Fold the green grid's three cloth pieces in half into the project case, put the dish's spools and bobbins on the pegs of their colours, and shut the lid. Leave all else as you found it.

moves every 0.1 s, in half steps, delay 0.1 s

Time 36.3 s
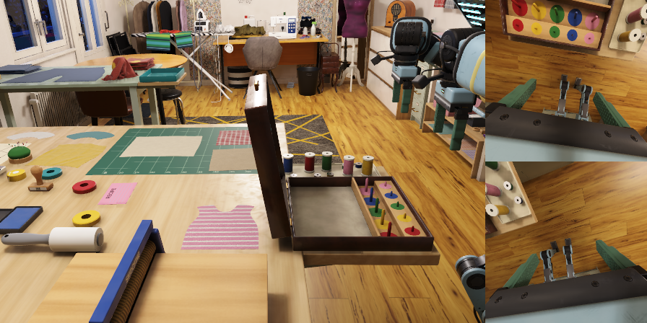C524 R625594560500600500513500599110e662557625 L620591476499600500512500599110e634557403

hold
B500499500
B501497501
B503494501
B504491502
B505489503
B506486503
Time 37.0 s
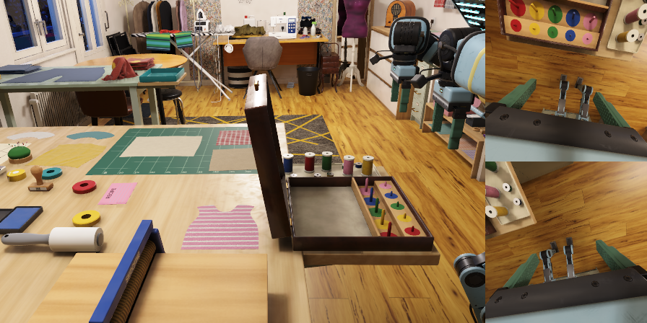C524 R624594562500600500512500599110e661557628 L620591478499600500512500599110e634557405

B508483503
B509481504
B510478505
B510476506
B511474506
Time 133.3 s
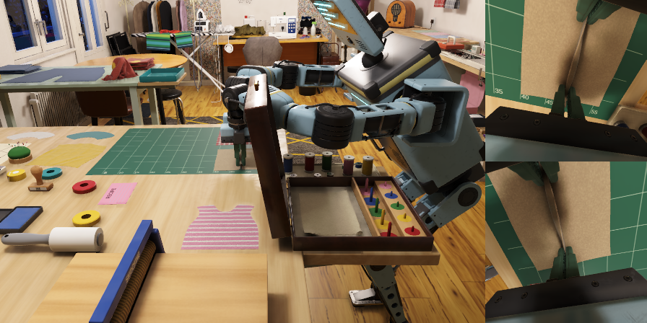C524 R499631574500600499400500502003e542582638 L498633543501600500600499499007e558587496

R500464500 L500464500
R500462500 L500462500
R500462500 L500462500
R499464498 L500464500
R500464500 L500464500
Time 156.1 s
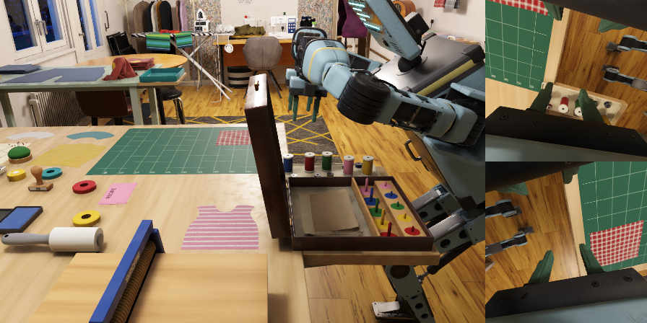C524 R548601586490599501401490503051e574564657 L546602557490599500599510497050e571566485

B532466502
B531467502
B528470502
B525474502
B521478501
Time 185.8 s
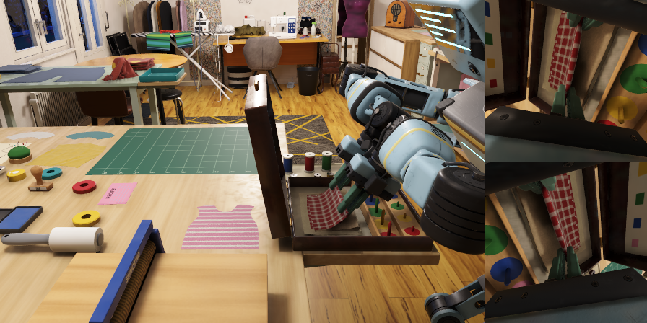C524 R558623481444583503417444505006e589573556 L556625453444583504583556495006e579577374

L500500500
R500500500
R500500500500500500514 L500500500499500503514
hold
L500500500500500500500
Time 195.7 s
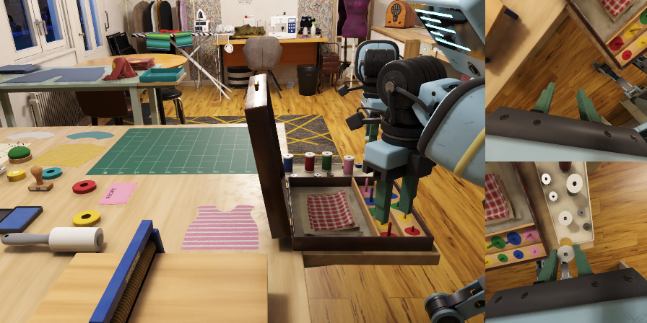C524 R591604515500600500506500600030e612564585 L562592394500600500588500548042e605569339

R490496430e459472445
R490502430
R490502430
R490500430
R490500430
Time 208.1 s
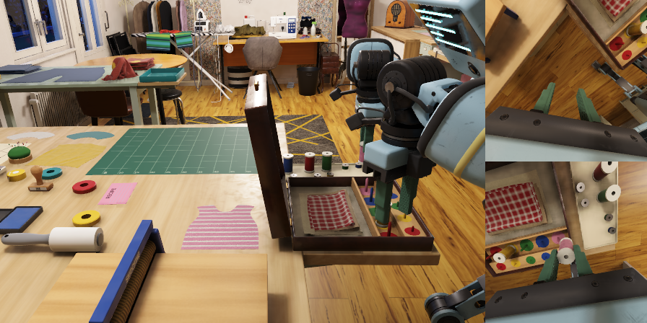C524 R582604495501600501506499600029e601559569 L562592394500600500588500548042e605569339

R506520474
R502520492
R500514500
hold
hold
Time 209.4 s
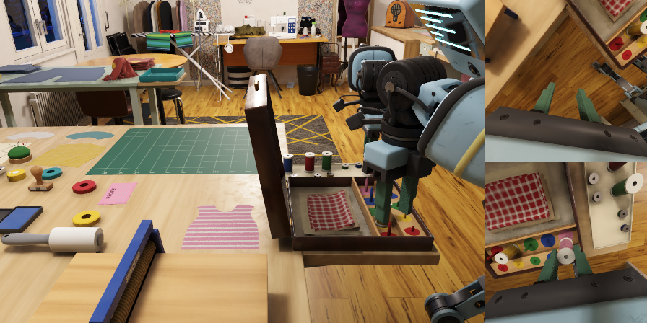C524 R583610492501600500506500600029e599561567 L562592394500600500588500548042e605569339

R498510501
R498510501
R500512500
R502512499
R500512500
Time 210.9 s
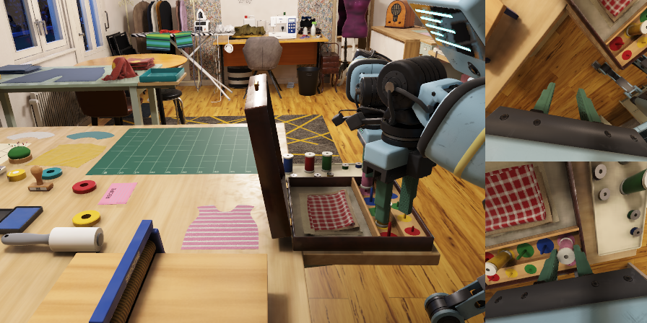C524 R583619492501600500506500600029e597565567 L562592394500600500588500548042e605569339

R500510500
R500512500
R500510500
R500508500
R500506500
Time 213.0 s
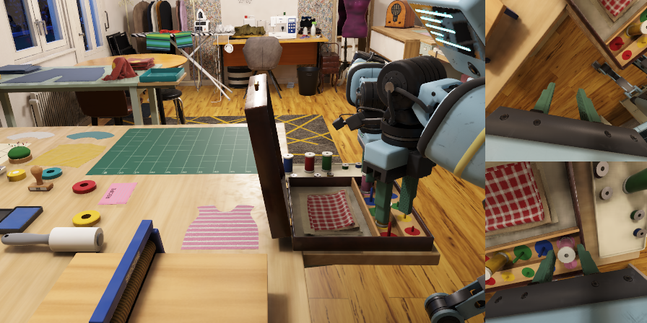C524 R583621492500600501506499600042e597566567 L562592394500600500588500548042e605569339

R498458504497500499504
R490460522
R479468540
R472482555
R468496562
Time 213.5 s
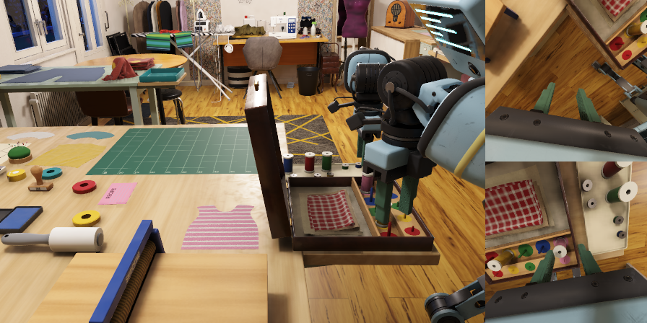C524 R580611498500600499506501600046e600564571 L562592394500600500588500548042e605569339

R468502562e526510538
R468500562
R468500562
R469502563
R469500563
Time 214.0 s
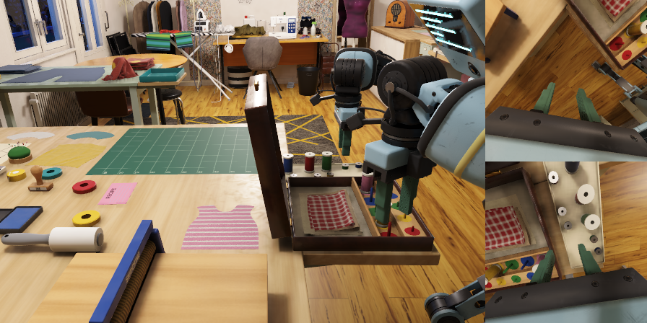C524 R571611515500600499506501600046e607567581 L562592394500600500588500548042e605569339

R470502561
R472518553
R478534542502500499500
R487542526
R498544508e504512507
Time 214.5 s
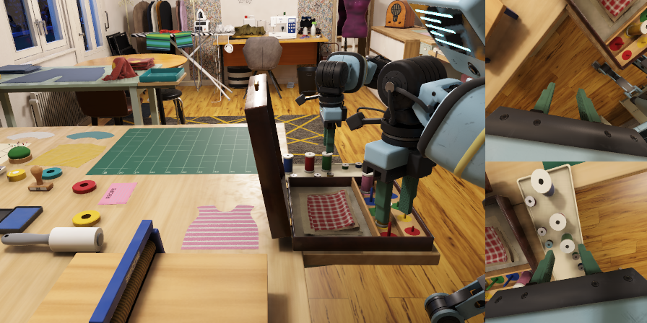C524 R563617530500600499506501600046e612574588 L562592394500600500588500548042e605569339

R500536500
R500524500
R500512500
R500504500
hold
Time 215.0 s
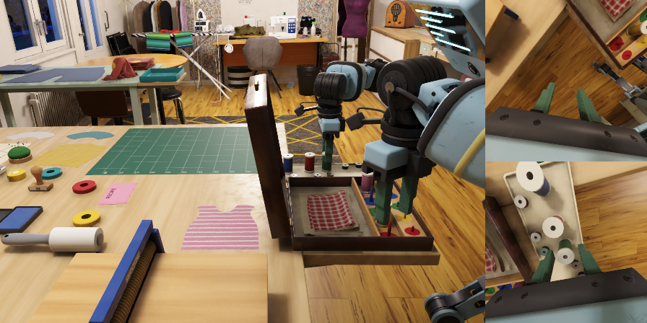C524 R563623530500600500506500600046e612576589 L562592394500600500588500548042e605569339

hold
R500500500500500500496
hold
R500500500500500500496
hold
R500500500500500500496
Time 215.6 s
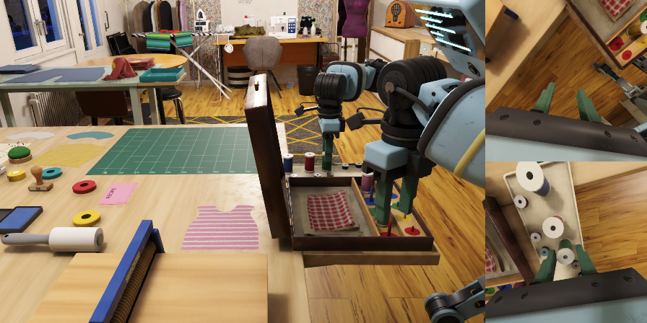C524 R563623530500600500506500600038e612576589 L562592394500600500588500548042e605569339

hold
R500500500500500500496
hold
R502500499500500500496
hold
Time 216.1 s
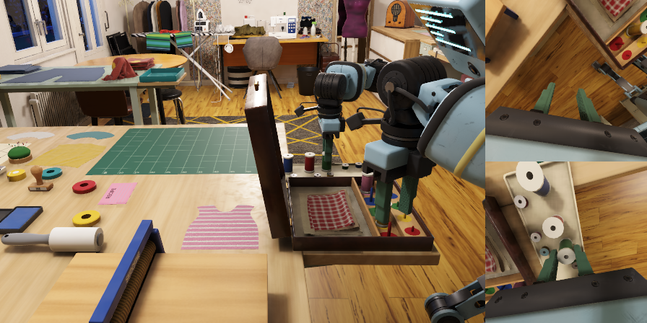C524 R563623530500600500506500600031e612576589 L562592394500600500588500548042e605569339

R500500500500500500496
hold
R500500500500500500505
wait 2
R500490500
R500478500
R497464499
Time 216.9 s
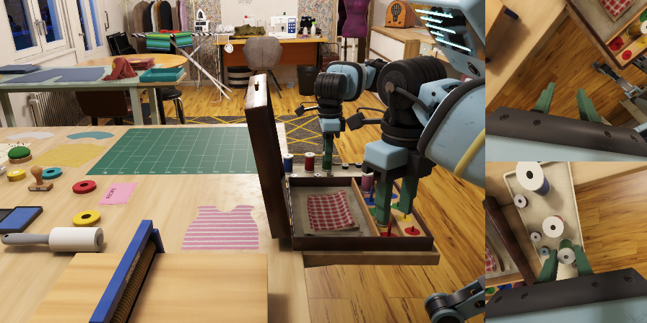C524 R564622530500600500506500600030e612575589 L562592394500600500588500548042e605569339

R497454499
R500442500
R501434495
R507446475e491468480
R513466454e484468472
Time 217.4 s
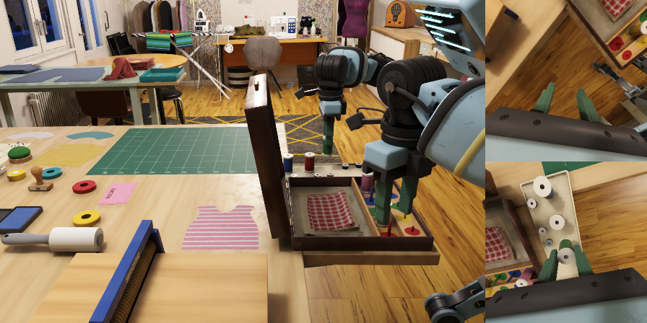C524 R564607529500600499506501600030e611568586 L562592394500600500588500548042e605569339

R515484438
R519496432
R518500430
R519500429
R518500430
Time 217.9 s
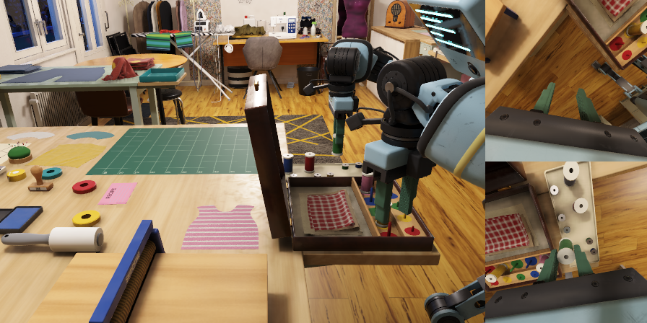C524 R568604511500600500506500600030e604564576 L562592394500600500588500548042e605569339

R518500430e477478456
R520500431e478478453
R520500431
R518500430
R518500430
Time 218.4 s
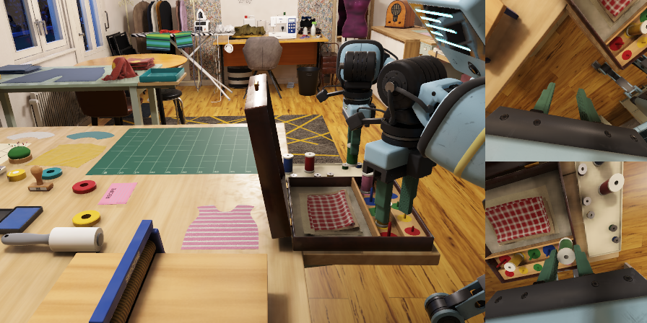C524 R574604492500600500506500600030e597559562 L562592394500600500588500548042e605569339

R519500432
R520500431
R519500429e487482441
R517500433
R516506443
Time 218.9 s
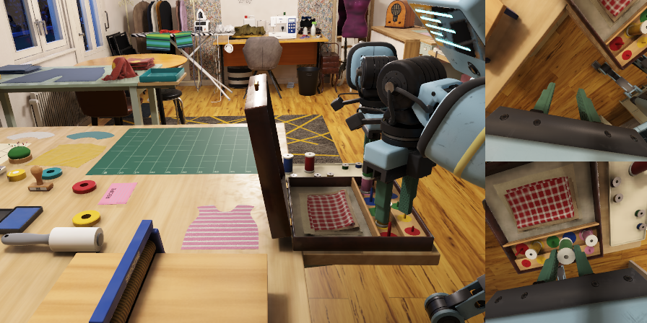C524 R579604475501600500506500600030e593556550 L562592394500600500588500548042e605569339

R512514456498500501500
R507520475
R502520492
R500512500
hold
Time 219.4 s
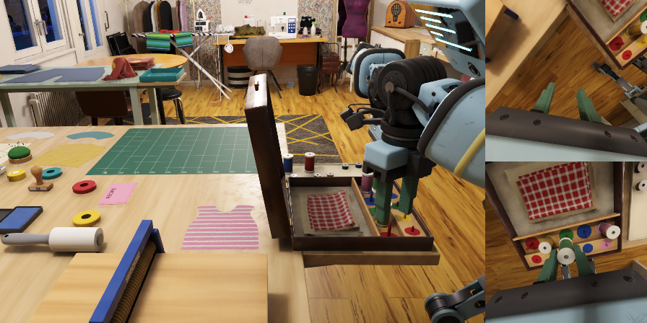C524 R581608465500600500506500600030e591557541 L562592394500600500588500548042e605569339

hold
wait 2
R500502500
R500506500
R501508502
R501508502
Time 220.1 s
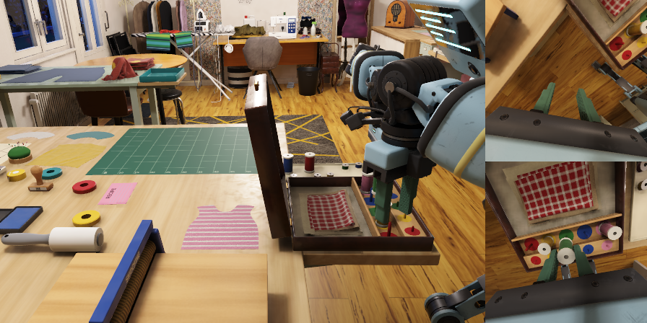C524 R581609465500600500506500600030e591557541 L562592394500600500588500548042e605569339

R501510502
R500510500
R500510500
R500510500
R501510502
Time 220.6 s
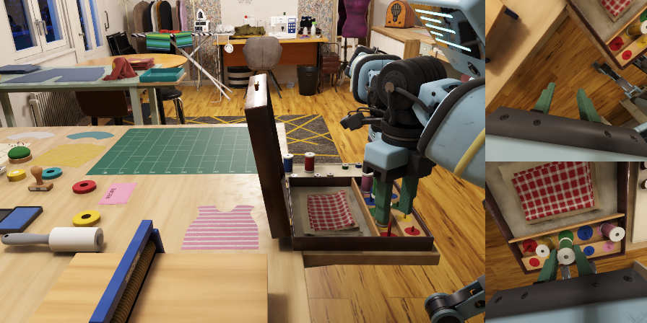C524 R581612465500600500506500600030e590559542 L562592394500600500588500548042e605569339

R500510500
R500512500
R500512500
R500510500
R500510500
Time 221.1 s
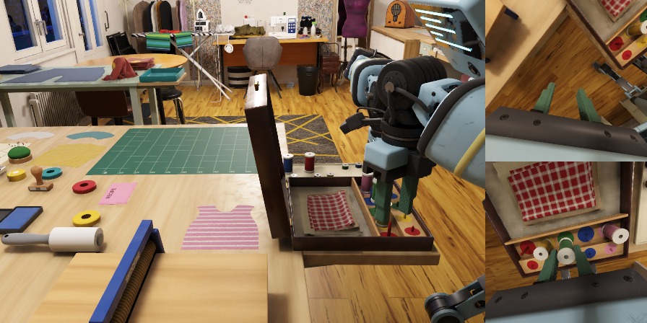C524 R581615465501600500506500600030e589560542 L562592394500600500588500548042e605569339

R500510500
R500510500
R500510500
R500510500
R502510499
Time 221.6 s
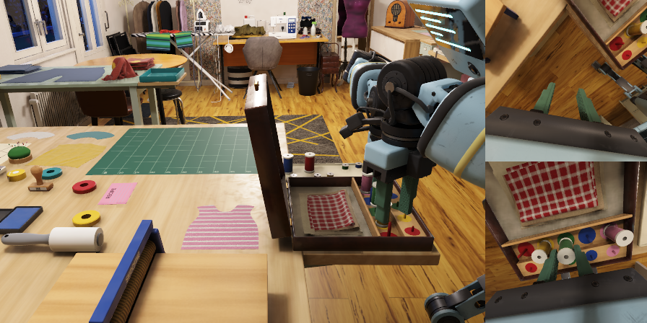C524 R581617465500600500506500600030e589561542 L562592394500600500588500548042e605569339

R502510499e502496499
R500510500
R500510500
R500510500
R500510500
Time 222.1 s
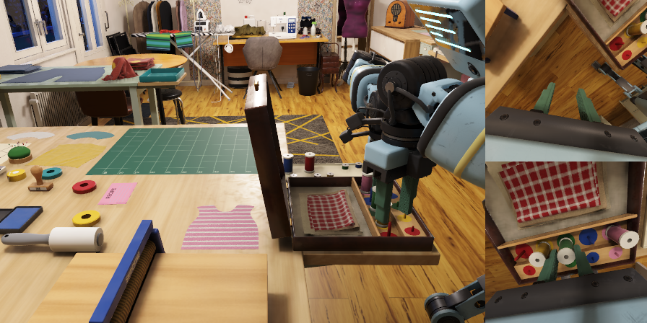C524 R582620465500600500506500600030e589562542 L562592394500600500588500548042e605569339

R500510500
R500510500
R500508500
R500506500
R500500500
hold
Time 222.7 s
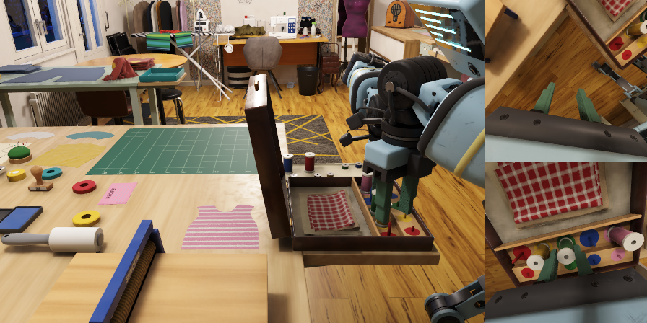C524 R581622465500600500506500600030e588563542 L562592394500600500588500548042e605569339

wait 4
R500500500500500500510
R500500500500500500508
hold
hold
hold
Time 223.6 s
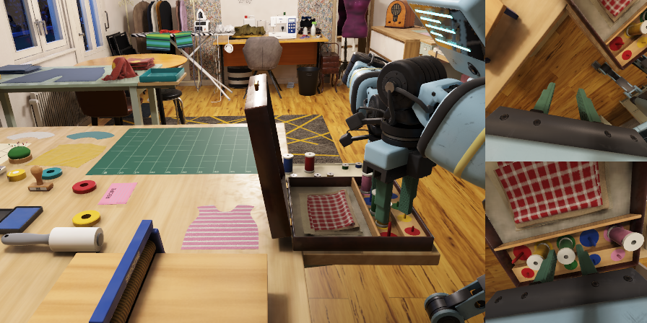C524 R581622465500600500506500600038e588563542 L562592394500600500588500548042e605569339

hold
R500490500
R500478500
R498464501501500502500
R497456506501500502508
R489460525
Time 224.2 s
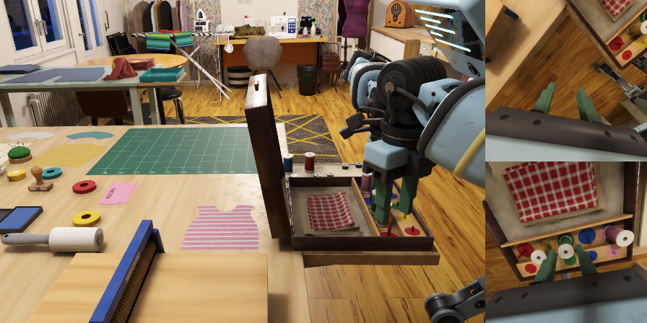C524 R581615466500600500506500600044e590560542 L562592394500600500588500548042e605569339

R477470548
R470484561
R469496566
R469500566e516508553
R467500567e519504549
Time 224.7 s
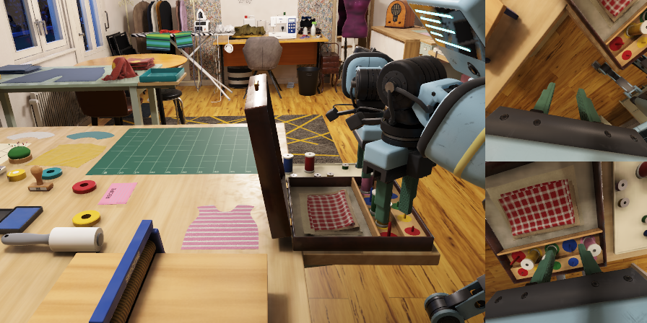C524 R574611480500600500506500600046e592561553 L562592394500600500588500548042e605569339

R469500566
R467500567
R467500567
R467500567502500499500
R469500566
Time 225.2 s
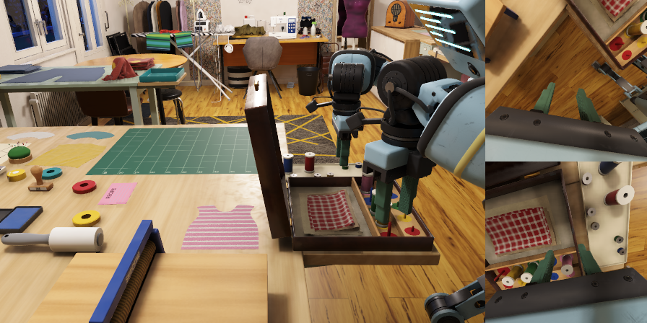C524 R565611498500600500506500600046e597564567 L562592394500600500588500548042e605569339

R469500566
R467500567e521506532
R467500567
R469500566
R469504563
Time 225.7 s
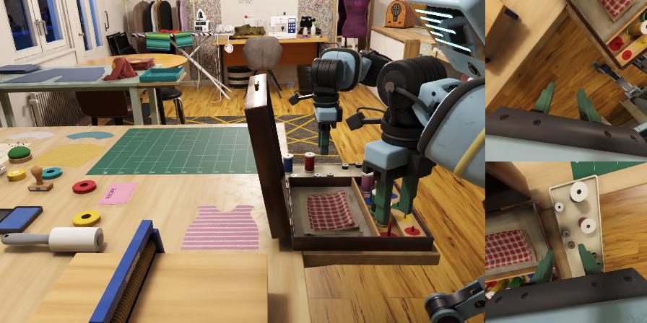C524 R556611517500600500506500600046e603567576 L562592394500600500588500548042e605569339

R470514561
R476528551
R486542529
R496546509
R500538500e499510503
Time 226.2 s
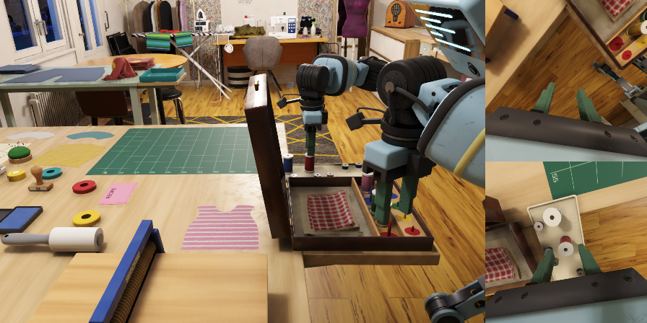C524 R550619529499600500506500600046e606574582 L562592394500600500588500548042e605569339

R500526500
R500512500
hold
hold
R500500500500500500496
hold
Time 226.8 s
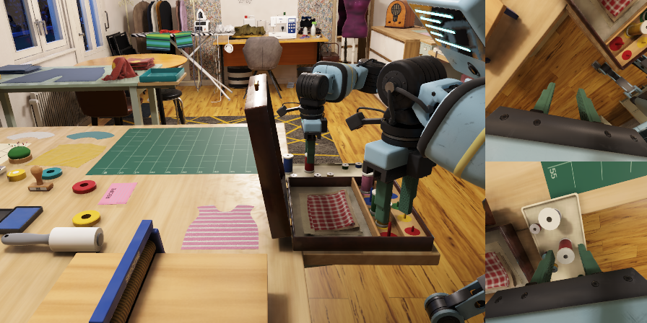C524 R550623529499600500506500600046e606574582 L562592394500600500588500548042e605569339

R500500500500500500496
hold
R500500500500500500496
hold
R500500500500500500496
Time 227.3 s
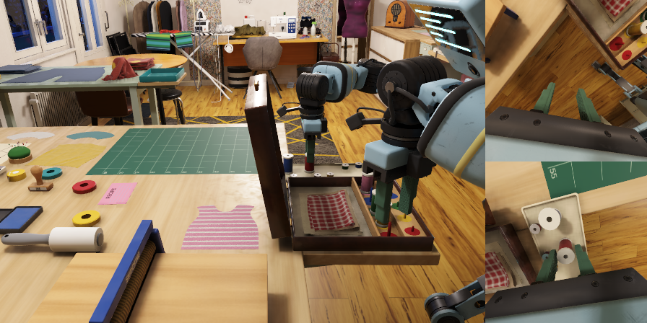C524 R550623529499600500506500600035e606574582 L562592394500600500588500548042e605569339

hold
R500500500500500500496
hold
R500500500500500500496
hold
R500500500500500500505
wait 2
R500490500
R500478500
R499464498
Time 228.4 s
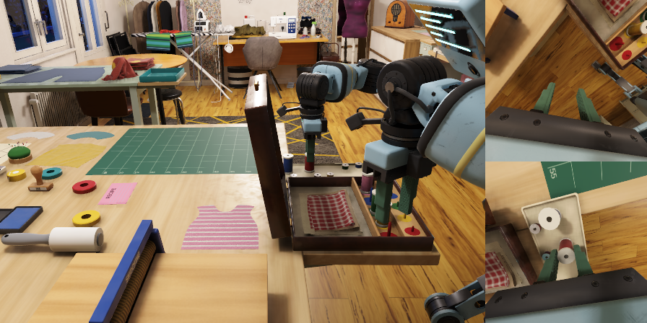C524 R550621529499600500506500600030e606574582 L562592394500600500588500548042e605569339

R499452498499500498500
R501438497
R503432494
R509448472e495468480
R516470447e489470472
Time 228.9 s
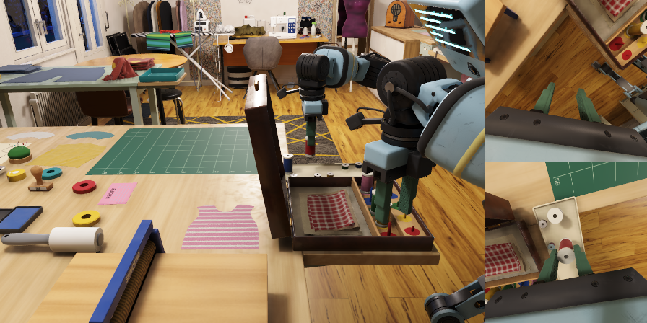C524 R551608529500600499506501600030e605569580 L562592394500600500588500548042e605569339

R520486434
R522496430
R522500430
R524500429
R524500429
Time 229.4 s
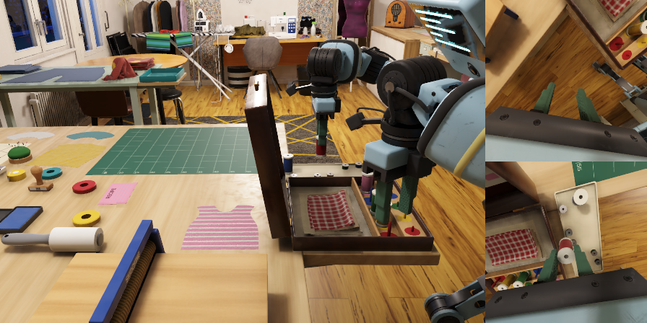C524 R556603511500600500506500600030e601564572 L562592394500600500588500548042e605569339

R522500430e483486462
R522500430e483480454
R524500429
R523500427
R521500428
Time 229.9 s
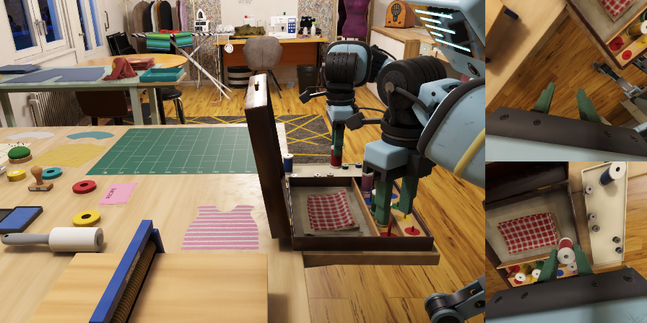C524 R563603492500600500506500600030e596560560 L562592394500600500588500548042e605569339

R522500430
R522500430
R522500430e491486443
R524500429
R524500429
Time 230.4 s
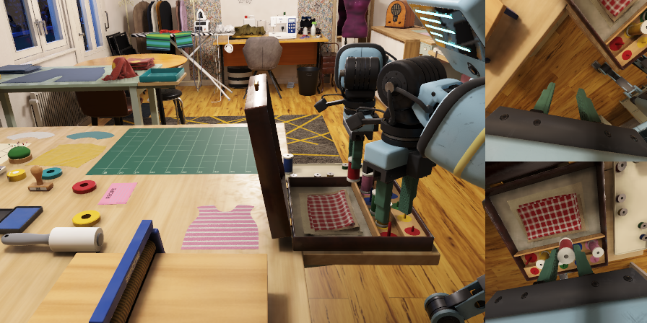C524 R569603470501600500506500600030e591557541 L562592394500600500588500548042e605569339

R523498427
R522500430
R522500430e501490437
R522500430
R523500432
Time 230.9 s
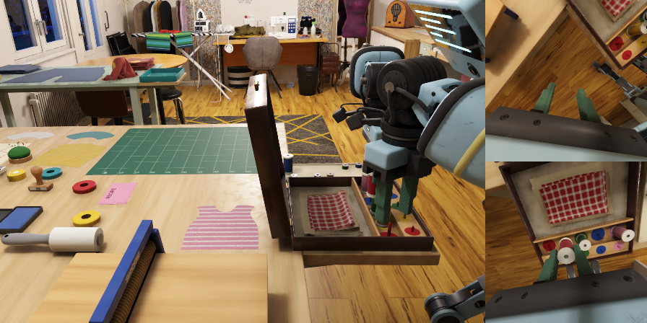C524 R575603452501600500506500600030e590555527 L562592394500600500588500548042e605569339

R521508440498500501500
R514514453
R508518474
R502520492
R500512500
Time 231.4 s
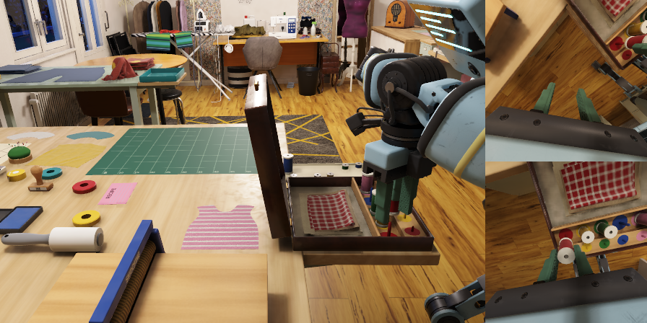C524 R580606438501600500506500600030e591556514 L562592394500600500588500548042e605569339

hold
hold
R500500500
R500502500
R499504503
R499506503
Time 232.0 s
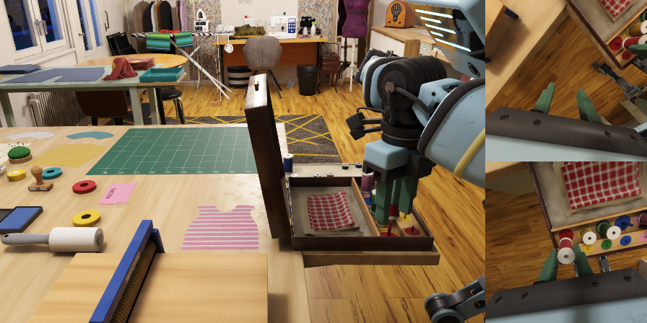C524 R580608438501600500506500600030e590557514 L562592394500600500588500548042e605569339

R500508500
R500510500
R501512502
R501512502
R500510500
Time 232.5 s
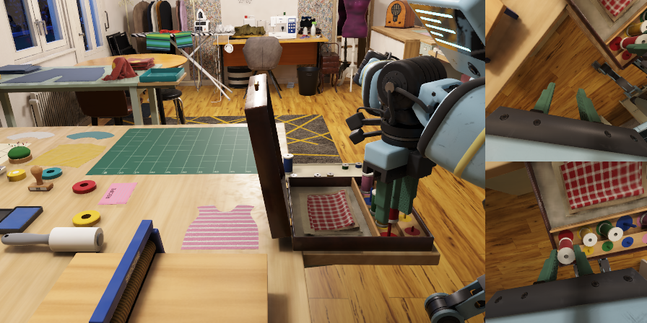C524 R580610438501600500506500600030e590558515 L562592394500600500588500548042e605569339

R500510500e502496499
R500512500
R500510500
R500510500
R500510500
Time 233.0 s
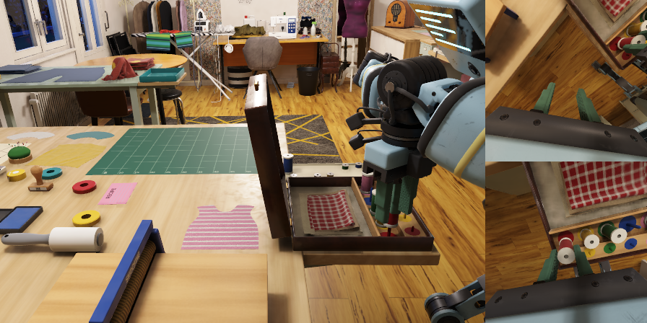C524 R580613438501600500506500600030e589558515 L562592394500600500588500548042e605569339

R500510500
R500512500
R500512500
R500510500
R500510500
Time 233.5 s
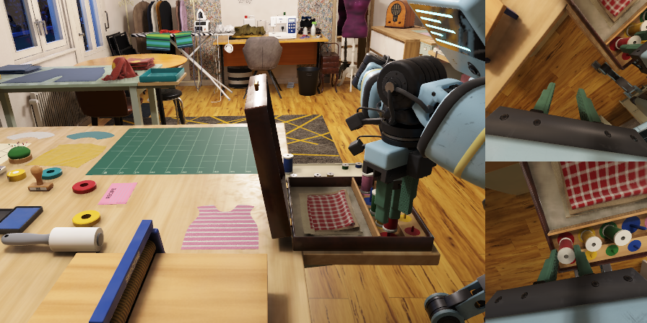C524 R580617438501600500506500600030e589560515 L562592394500600500588500548042e605569339

R500510500
R500510500
R500510500
R500512500
R500512500
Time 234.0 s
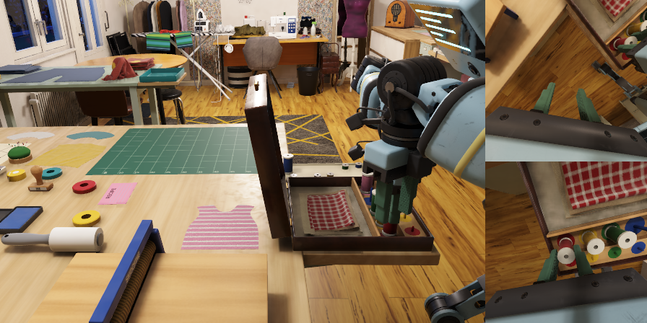C524 R580619438501600500506500600030e588561515 L562592394500600500588500548042e605569339

R500510500
R500510500
R501510502
R501510502
R500500500
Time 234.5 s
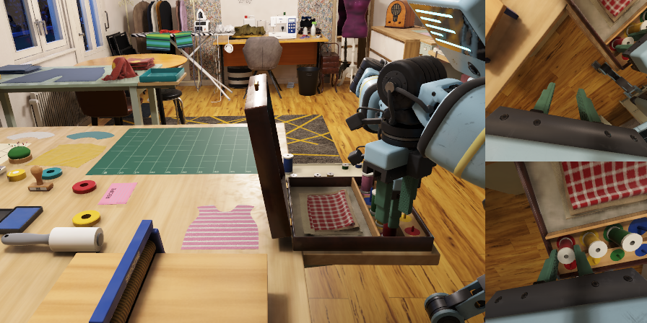C524 R580622438500600499506501600030e588563515 L562592394500600500588500548042e605569339

hold
hold
hold
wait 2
R500500500500500500510
R500500500500500500508
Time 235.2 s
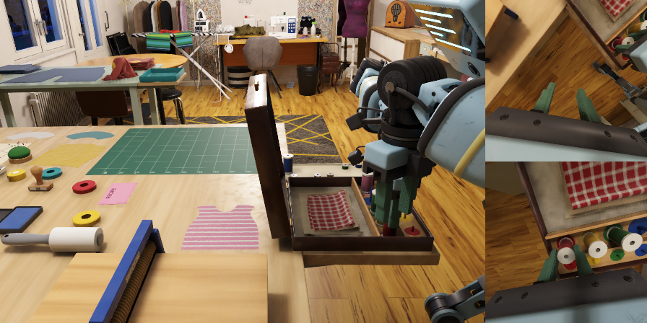C524 R580622438501600500506500600030e588563515 L562592394500600500588500548042e605569339

hold
hold
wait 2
R500490500
R500478500
R499464503501500502500
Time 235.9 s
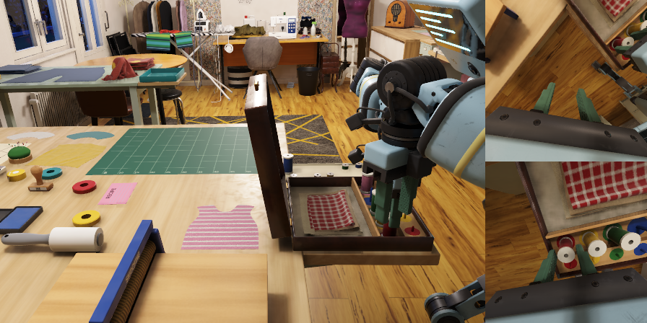C524 R580619438501600500506500600038e588562515 L562592394500600500588500548042e605569339

R497456506501500502508
R490460527
R480472550
R476486562
R474496568e500496560
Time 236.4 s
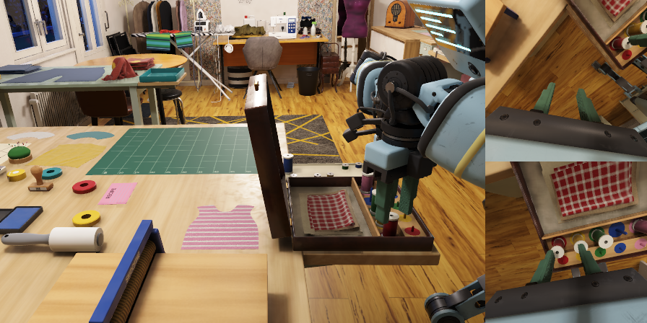C524 R577611446500600500506500600046e589559520 L562592394500600500588500548042e606569339

R475500569
R475498569
R474500568
R472502569
R472502569502500499500
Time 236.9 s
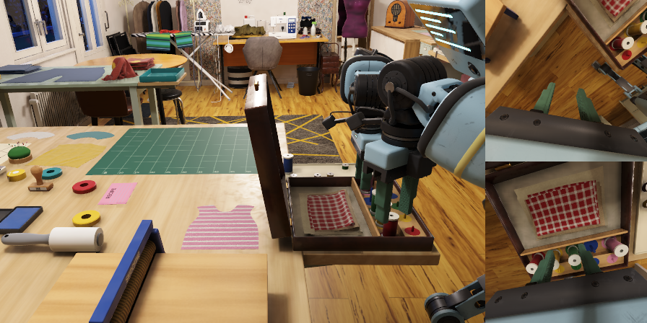C524 R570611465500600500506501600046e589560538 L562592394500600500588500548042e606569339

R475500569e512502553
R475498569e515502554
R474498568e515504551
R474500568
R472500569
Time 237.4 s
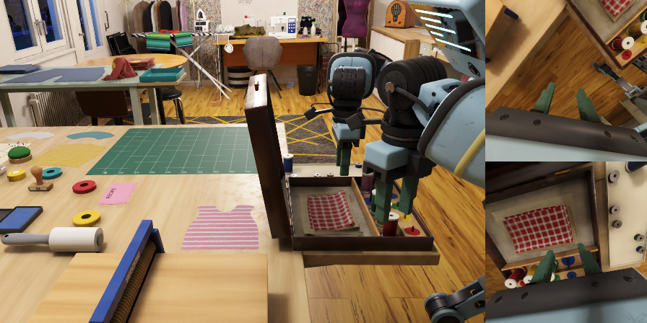C524 R562611486500600500506500600046e593562556 L562592394500600500588500548042e605569339

R473500570
R473500570
R474500568
R474500568
R473500570e520504535
